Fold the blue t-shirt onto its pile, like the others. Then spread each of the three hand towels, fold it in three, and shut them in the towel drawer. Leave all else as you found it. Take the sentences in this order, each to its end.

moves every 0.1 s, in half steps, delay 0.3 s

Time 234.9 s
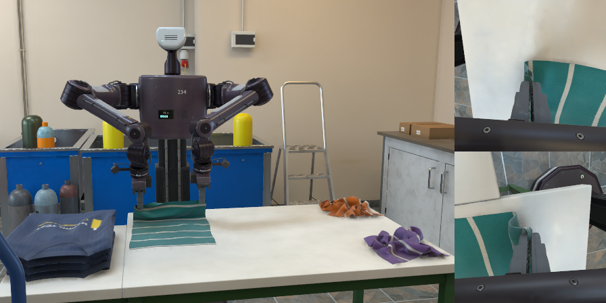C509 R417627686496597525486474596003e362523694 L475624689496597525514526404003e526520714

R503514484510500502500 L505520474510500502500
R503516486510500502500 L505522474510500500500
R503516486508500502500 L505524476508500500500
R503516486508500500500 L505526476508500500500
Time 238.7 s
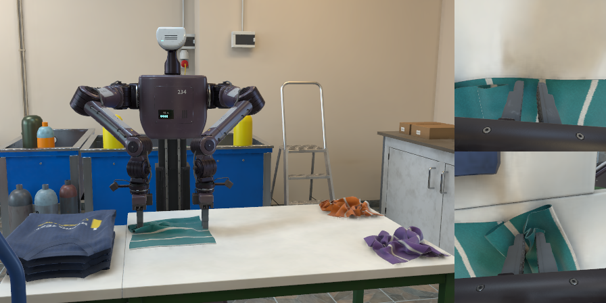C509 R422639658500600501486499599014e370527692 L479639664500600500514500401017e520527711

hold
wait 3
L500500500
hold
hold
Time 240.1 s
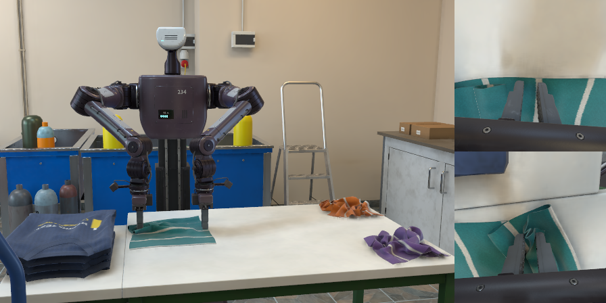C509 R422639658500600500486500599014e370527692 L479639664500600500514500401017e519527711

R497500530 L502486492
R497500530 L502490492500500500504
R497500532e496494500 L504494490
R497498532e494496500 L504494490500500500503
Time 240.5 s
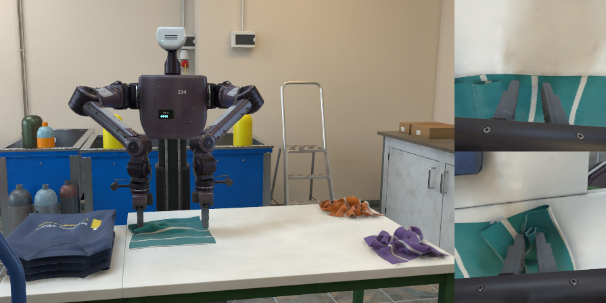C509 R422639663500600500486500599014e367527693 L479636661500600500514500401029e519526711

R499498532e494500502 L504496492
R499498530 L502496492498500502503
R497498530 L502498492
R497500530 L504498492500500500500
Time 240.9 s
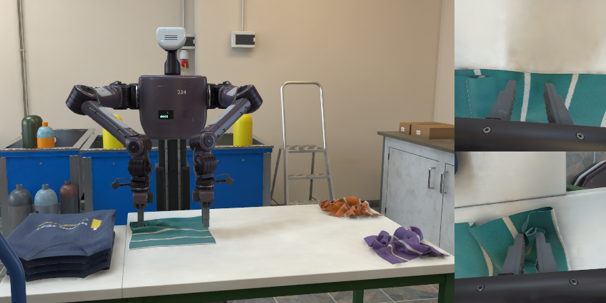C509 R421639669500600500486500599014e365526693 L480634659500600500514500401036e518526710

R497500522 L502500494
R499498514 L500500498
R500498508
L502498502
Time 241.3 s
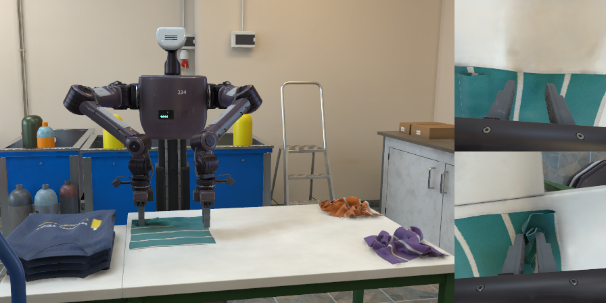C509 R420639675500600500486500599014e362526694 L480634657500600500514500401039e517526710

hold
hold
R500498502500500500506
hold
hold
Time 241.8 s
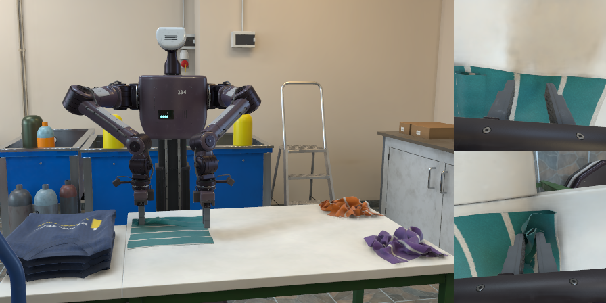C509 R420639676500600500486500599014e362526694 L480634656500600500514500401039e517526710

hold
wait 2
R500498502500500500510
R500492502
R500484500500500500509
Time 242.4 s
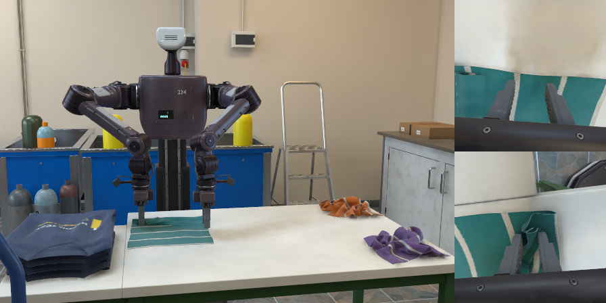C509 R420639676500600500486500599020e362526694 L480634656500600500514500401039e517526710

R500466492
R499454478
R500464456
R500484440
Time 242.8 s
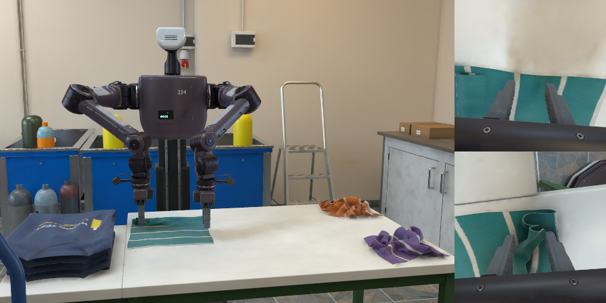C509 R420635675500600500486500599039e361524694 L480634656500600500514500401039e517526710

R501496430e530498491
R499502428e538502489 Le492500496
R501506428e540510487
R500514436e544518488
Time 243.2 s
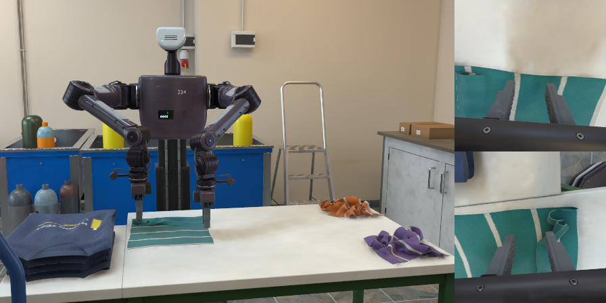C509 R420631663500600501486499599039e364522693 L480634656500600500514500401039e517527710

R500518454
R501512472
R500504488
R500500500498500500500
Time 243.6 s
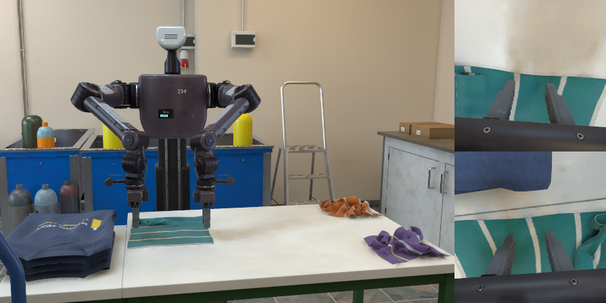C509 R420634649500600501486499599039e372525691 L480634656500600500514500401039e516526710

hold
hold
R500506500 L492506506
R502514498502500500500 L486514509502500500500
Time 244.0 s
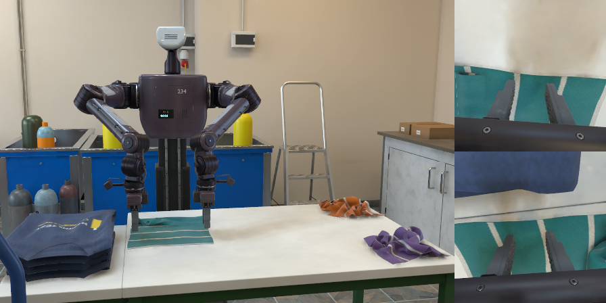C509 R420635647500600500485500599039e373526691 L480634656500600500514500401039e516526710

R500516500 L490516508
R500512502 L496514504
R500514502 L500514502
R500516504 L500516504
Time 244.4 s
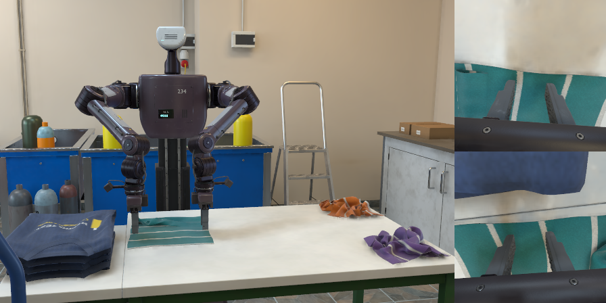C509 R420637646500600501486499599039e375528691 L478637657500600501514501401039e515528710

R500514502 L502514502
R500508500 L502508502
hold
hold
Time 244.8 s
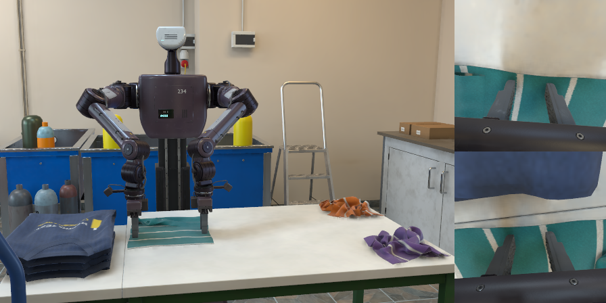C509 R420640646500600501486499599039e376530691 L478640657500600501514501401039e514530709

hold
R500506504500500500495 L500506502500500500496
hold
L500506504502500500496
hold
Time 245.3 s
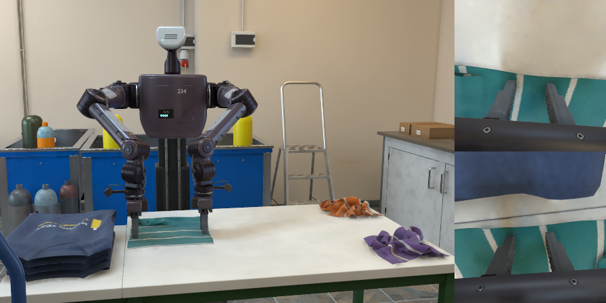C509 R420640646500600500486500599039e376530691 L478640657500600500514500401039e513530709

hold
hold
R500506506502500500495 L502506506500500500494
R498506508 L500506508
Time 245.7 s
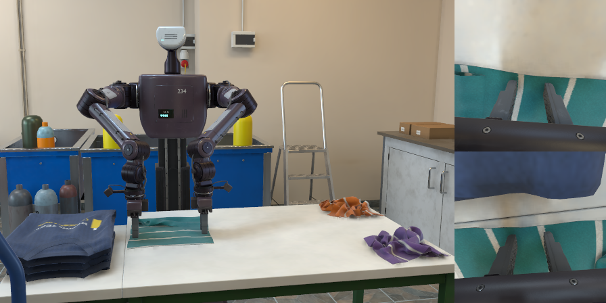C509 R420640646500600500486500599034e376530691 L478640657500600501515500401035e513530709

R498506510502500500494 L500506510502500500495
R498506512 L500506512
R498506512502500500495 L500506512502500500495
R498506512 L502506512
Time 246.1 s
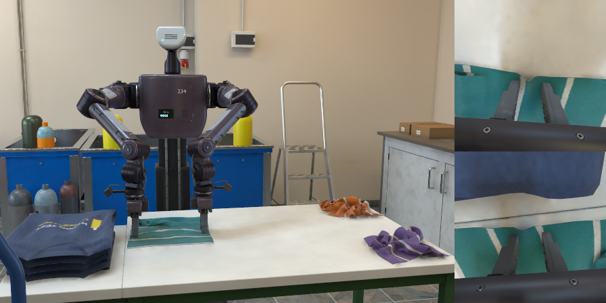C509 R420640647500600501486499599024e376530691 L478640657500600500515500401024e514530709

R498506510502500500494 L502506510502500500494
R498506512 L502506512
R498506512502500502495 L502506512502500500496
R496506512 L502506512
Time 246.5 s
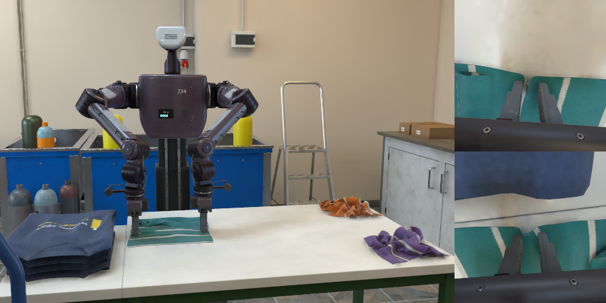C509 R420640648500600501486499599015e375530691 L478640659500600501515501401014e514530709

R496506510502500500497 L502506510502500500496
R496506512 L502506512
L502506510502500500500
R498506508 L502506510
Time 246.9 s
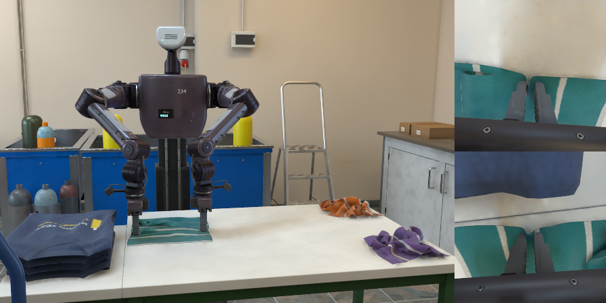C509 R420640649500600501485499599005e374529691 L478640660500600501515501401005e515530710

R498506508
hold
hold
hold
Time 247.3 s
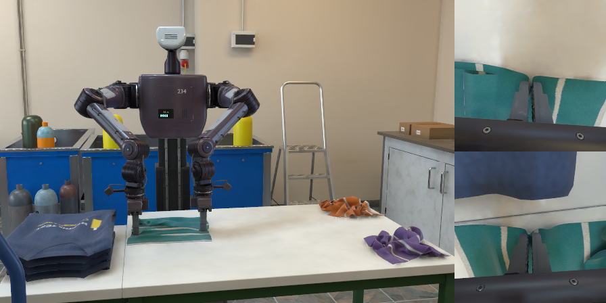C509 R420640650500600501485499599005e373529691 L477640661500600501515501401004e515530710

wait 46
R496504506
R496500508 L502500508
R496492510 L502492512500500500500
R496482512498500500495 L504482512498500500495
R495476514 L502476512
R498480512498500500500 L500480512498500500500
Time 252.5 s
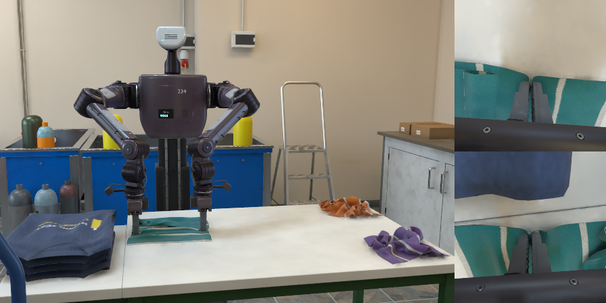C509 R419640651500600502485498599004e372529691 L477640661500600502515502401003e517529710

R498486508 L502488508
L502494504
hold
hold
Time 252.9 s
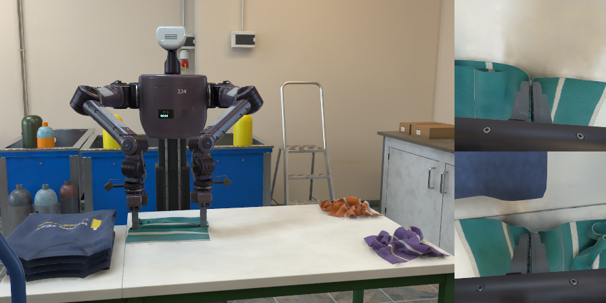C509 R419636653500600500485500599002e369526692 L477636663500600500515500401002e520526711

hold
hold
hold
R500498502
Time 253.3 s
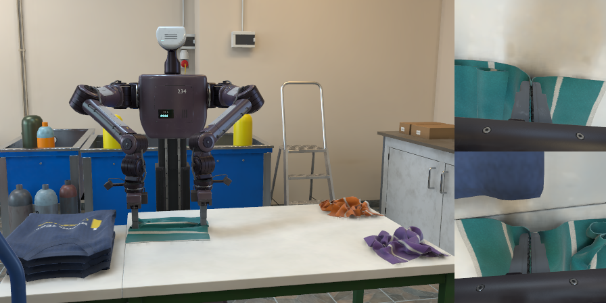C509 R419636653500600500485500599002e369526692 L477636663500600500515500401002e520526711

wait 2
R500486510 L500486510
R497472520 L499472520
R497460530e486474505 L499460528
R497450536e482466507 L499452534e518468509
R497446538 L499446538
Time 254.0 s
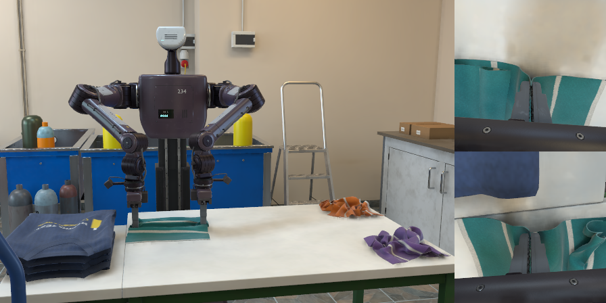C509 R419633654500600500485500599002e367524693 L477633665500600500515500401002e522524712

R497446538 L499446536
R497448538 L499448536
R497448536 L499448536
R497448538502500502500 L499448536502500498500
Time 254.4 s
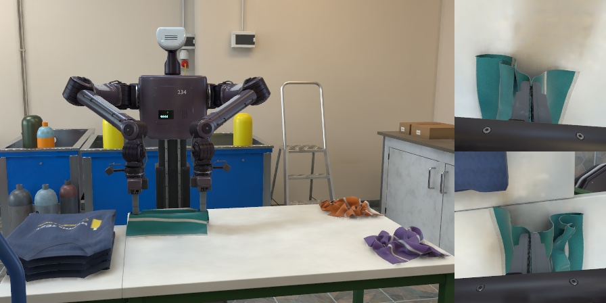C509 R418622662501600500485500599002e361517695 L477622672500600500515500401002e527517715

R497448538504500502500 L499448536504500500500
R499448536 L499448536504500500500
R499446536504500500500e490472512 L499446536
R499446538e492470512 L501446536504500500500
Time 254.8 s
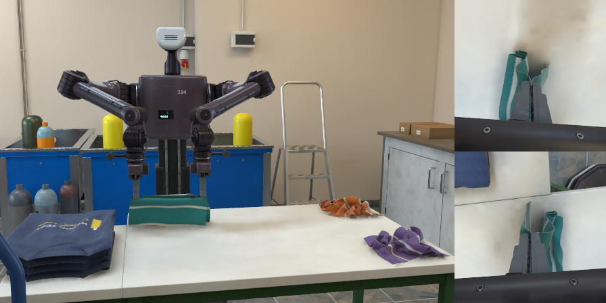C509 R417610670500600501485499599002e356512698 L476610680500600501515501401002e532511718

R499446538e494464514 L499448536e505458518
R499448538504500502500e497458516 L499448538504500500500e501450520
R497448540e499452518 L499448538e503460520
R497450540504500500500e497452522 L499448538504500500500e505466520
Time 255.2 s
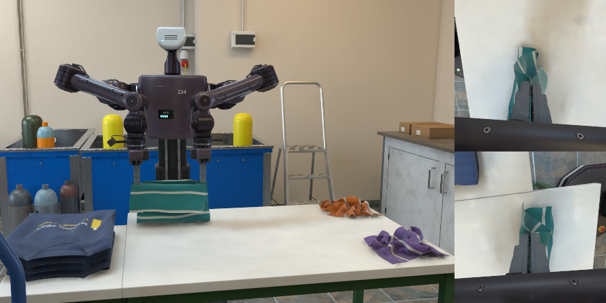C509 R417599677500600502486498599002e352505701 L476599687499600503515503401002e535503722

R499450540504500500500e495462522 L499450540e501458524
R499450540504500502500e497460524 L499450540504500500500e501460526
R496450542506500502500e497462524 L498450542506500500500e501460526
R496452544e491472522 L496452542506500500500e499458528
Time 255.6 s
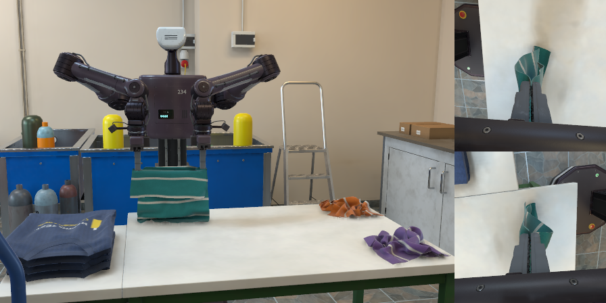C509 R417588686500600505486495599002e351495707 L476588695499600505515505401002e537494728

R496452544506500500500e493470526 L496452542506500500500e503468528
R494452544506500500500e495464532 L496452544506500500500e507480526
R494452546506500502500e493468530 L496454546506500500500e505472530
R496454548506500502500e495466532 L496454546506500500500e501464534
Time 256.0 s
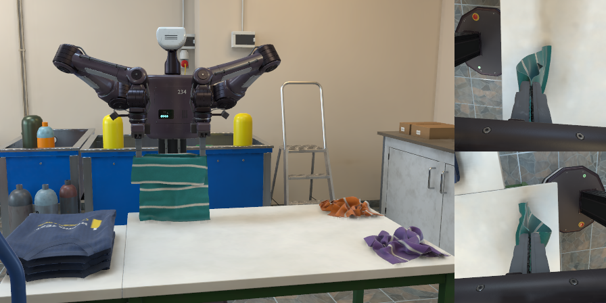C509 R416577695499600509486491599002e349487713 L475577704499600509515509402002e538486735

R496456544506500500500e495468534 L496456544506500500500e503474532
R497466534 L497468534e505486520
R497480522 L499480522
R498492510502500502500 L500490508502502500500
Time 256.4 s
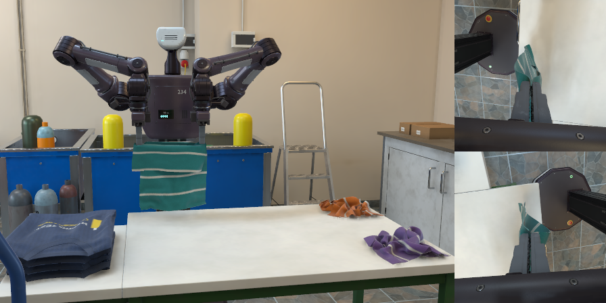C509 R415567704498599512486487598002e347480721 L474567713498599512515512402002e539479742

R500498502
hold
hold
hold
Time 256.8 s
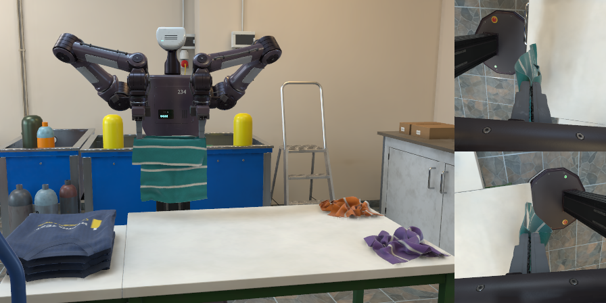C509 R415564707498599514486486598002e346479722 L474564716498599514514514402002e540479744

hold
R498498504
R498498504
hold
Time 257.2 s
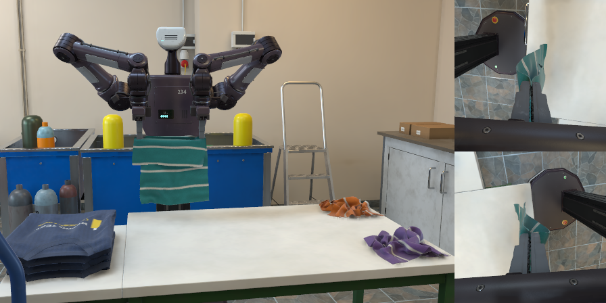C509 R415564707498599514486486598002e346479722 L474564716498599514514514402002e540479744

hold
hold
hold
hold
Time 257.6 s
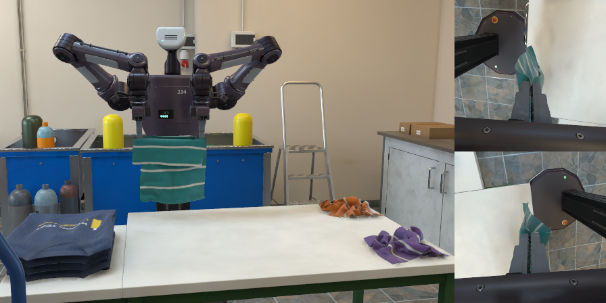C509 R415564707498599514486486598002e346479723 L474564716498599514514514402002e540479744

hold
hold
hold
hold
